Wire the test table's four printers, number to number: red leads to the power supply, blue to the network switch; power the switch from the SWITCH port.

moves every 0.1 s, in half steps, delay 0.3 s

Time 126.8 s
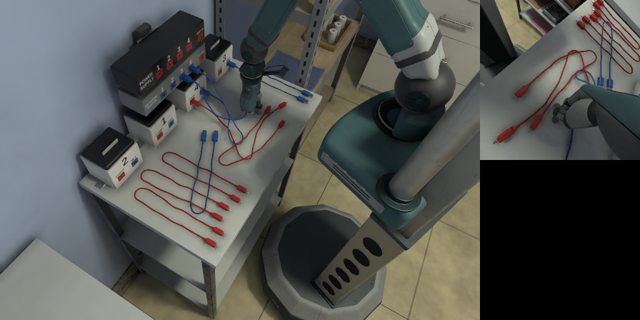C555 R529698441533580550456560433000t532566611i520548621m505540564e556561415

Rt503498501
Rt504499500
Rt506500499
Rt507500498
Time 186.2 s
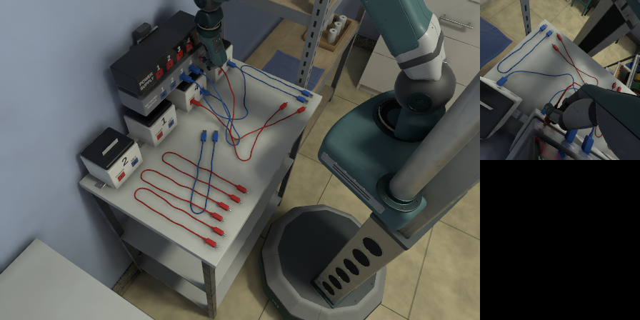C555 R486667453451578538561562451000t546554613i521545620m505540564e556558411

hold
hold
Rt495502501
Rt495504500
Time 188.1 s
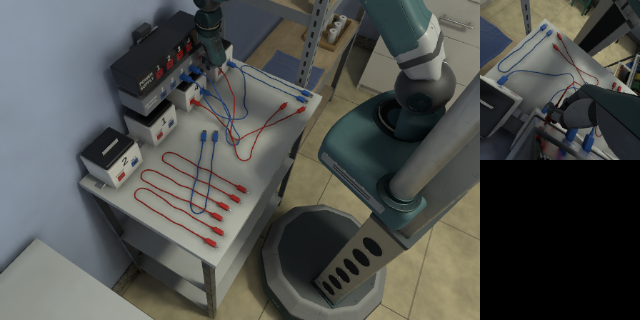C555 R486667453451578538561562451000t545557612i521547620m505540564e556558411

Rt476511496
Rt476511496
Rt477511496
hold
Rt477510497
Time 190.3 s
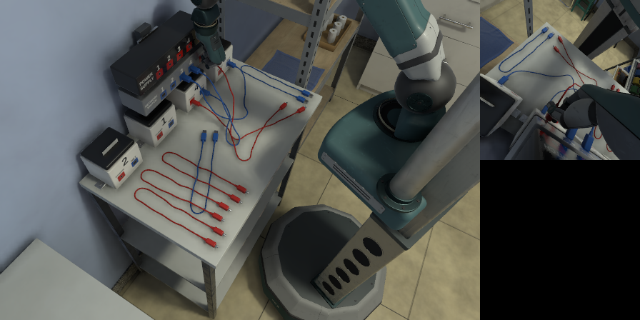C555 R485666453452580536565559452000t545560610i521549621m505540564e555559411

hold
hold
R496502505
hold
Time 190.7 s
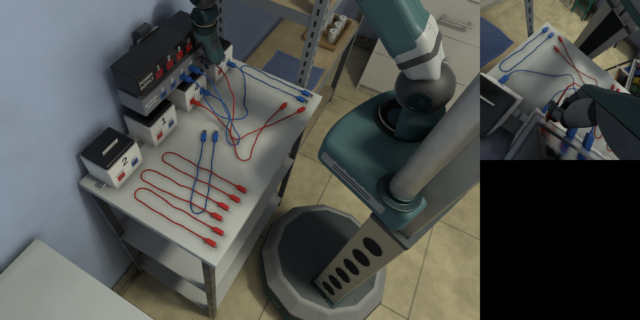C555 R484666454452580536565559452000t545562610i521550622m505540564e555560412

hold
hold
Rt478505499i499487492
Rt478501501
Rt480499502
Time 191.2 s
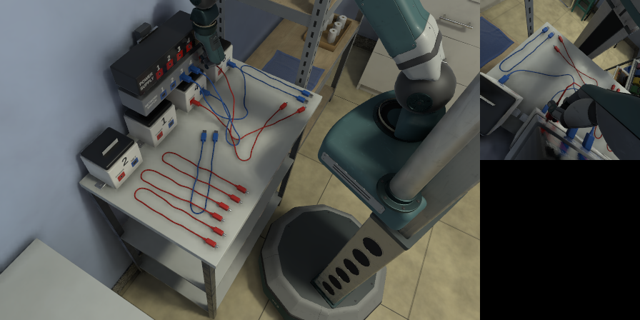C555 R484666454452580536565559452000t545562609i521550622m505540564e555560412

Rt481498502i500489493
hold
Rt482500502
R498498507
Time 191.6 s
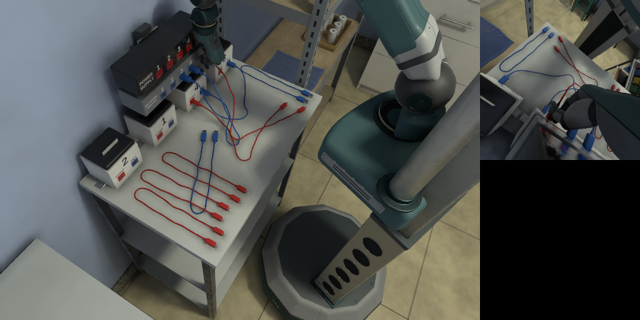C555 R485667454453581535565559452000t543561609i519548620m505540564e555560412

Rt484499503
Ri499495496
Rt485497504i499497498
Ri501502501
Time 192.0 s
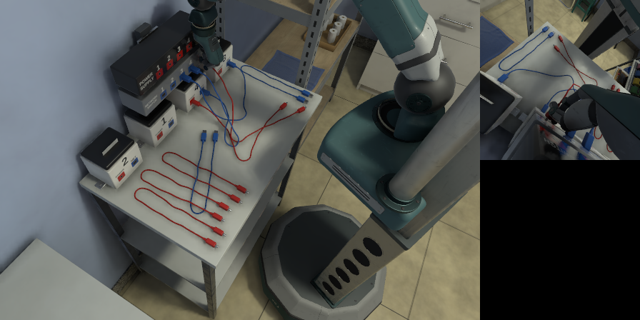C555 R484667453453581535565559453000t541561608i521543617m505540564e554560412

Rt492499501i499497498
Ri499496497
hold
R496498501i498496496
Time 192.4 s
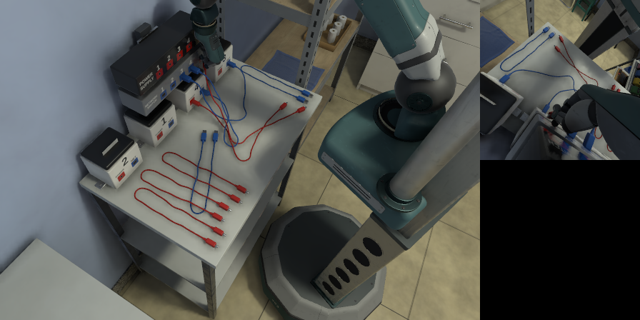C555 R484667454452580535565559452000t532562608i520540615m505540564e554560412

Ri498496496
Ri498495496
hold
R503498500
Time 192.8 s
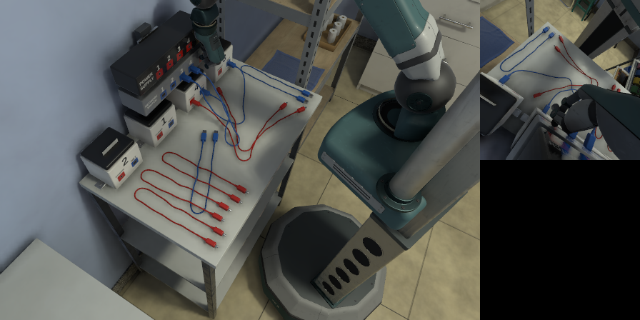C555 R484667454452581535565559452000t535561609i520539614m505540564e555560412

R509500496i498495496
R525502490t489501500
R541508482500502500500i498497497
R557518483501508502500
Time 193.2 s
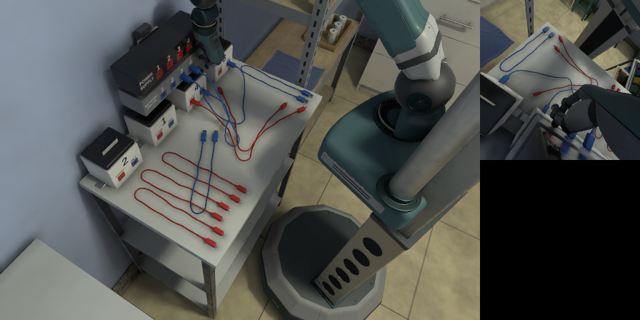C555 R484667454452580536565560452000t535560609i520538613m505540564e555560412

R568532488504514505500
R569544497504516505500
R566552502502518506500
R548560507502518506500
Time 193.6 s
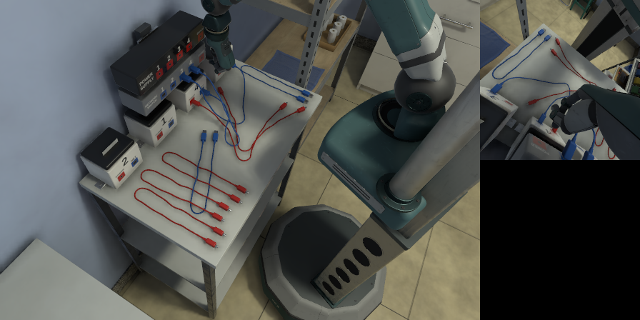C555 R494669451452579538562561451000t535559609i519536611m505540564e559556410

R527564513504514505500
R509558513502510503500
R503548510502508503500
R500530507501506502500
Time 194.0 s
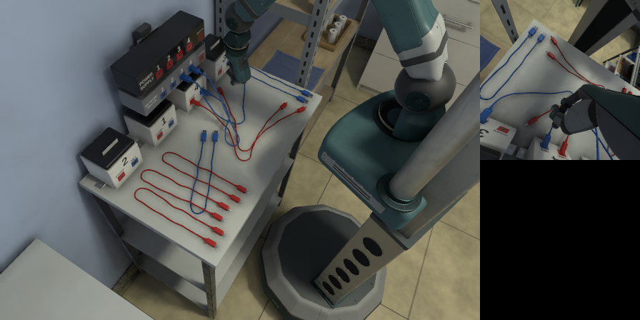C555 R505681452454576545553565445000t535559609i519536611m505540564e561554412

R501514504
hold
R500500500
hold
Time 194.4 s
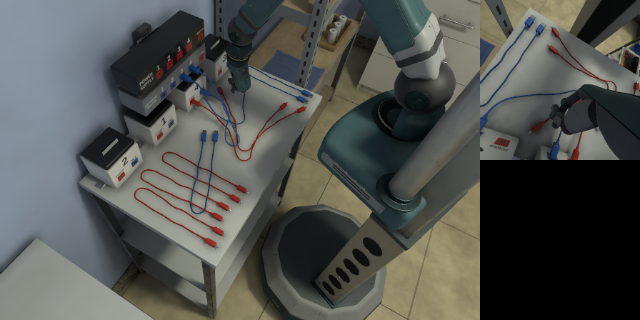C555 R506689454455575548549566443000t535559609i519536611m505540564e557559416

hold
R497502500500504500500
R490508500499508498500
R481516501498514497500
R473522500495520496500
R467528499495526496500
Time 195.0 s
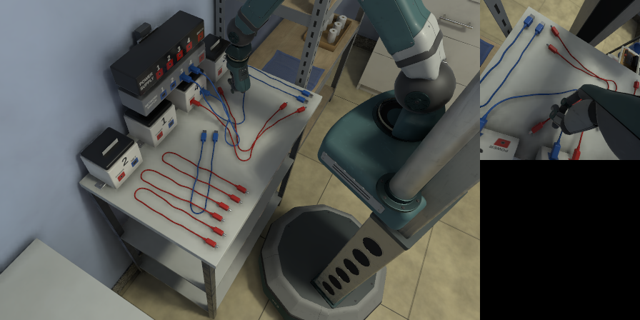C555 R506690454456575549548566442000t535559609i519536611m505540564e557560416

R466530500495528494500
R471526501496524495500
R477520502498518497500
R486512501499512498500
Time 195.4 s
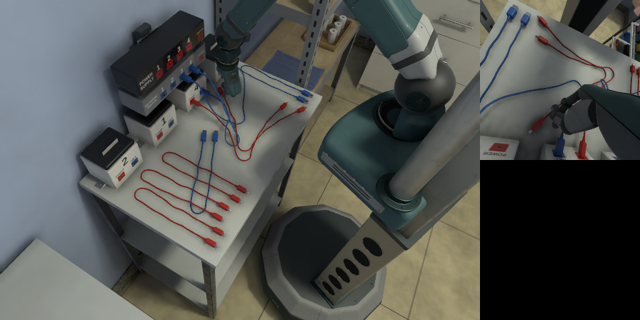C555 R500695455466578553540563433000t535559609i519536611m505540564e552565417

R493504500499506498500
hold
R500500500
hold
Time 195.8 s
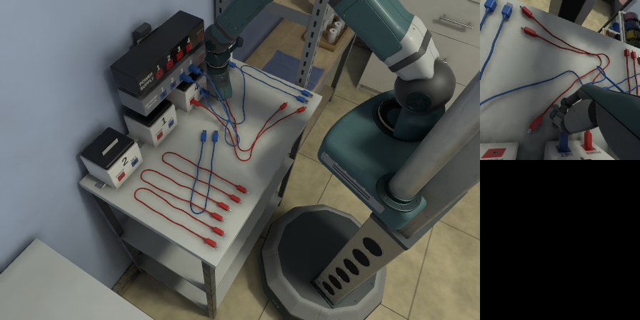C555 R496698455475580555533560428000t535559609i519536611m505540564e547572418

hold
Rt498496508i502509508
Rt502496507
Rt503495506
Rt503494504
Rt503496502
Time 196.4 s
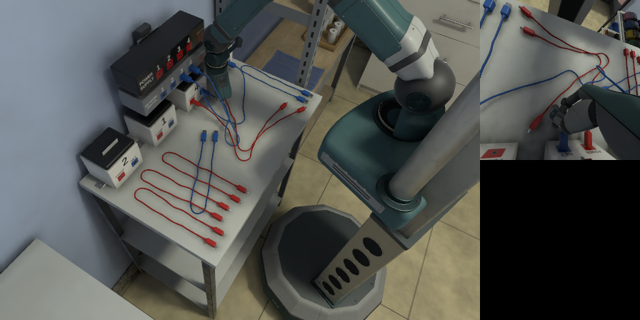C555 R496698455475580555533560427000t535559610i520538613m505540564e547572418

Rt503498501
Rt504499500
Rt504500500
Rt505500499
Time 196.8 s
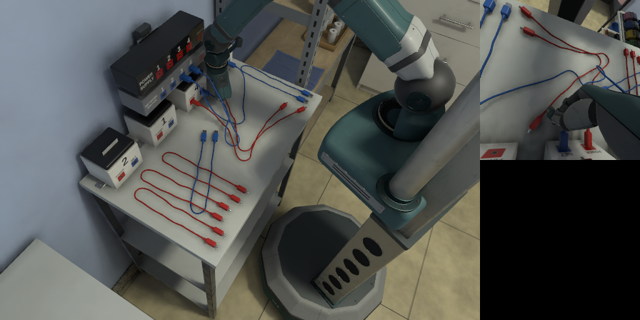C555 R496698455475580555533560427000t539553616i521545619m505540564e547572418

Rt506500498
Rt506500498
Rt506500498
Rt505500498
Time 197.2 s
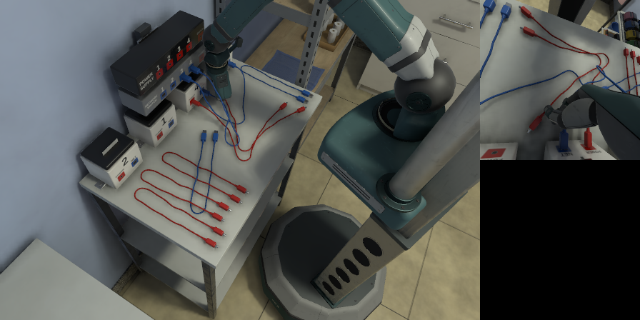C555 R496698455475580555533560427000t545553616i521545619m505540564e547572418

Rt505501498
Rt504501498
Rt504501499
Rt504500499
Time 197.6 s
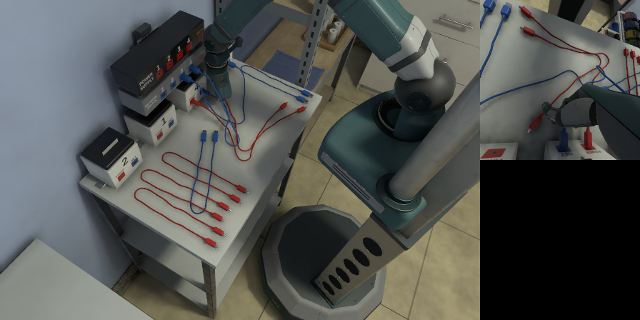C555 R496698455475580555533560427000t552553613i521545619m505540564e547572418

Rt503500499
hold
Rt494499502
Rt501500499
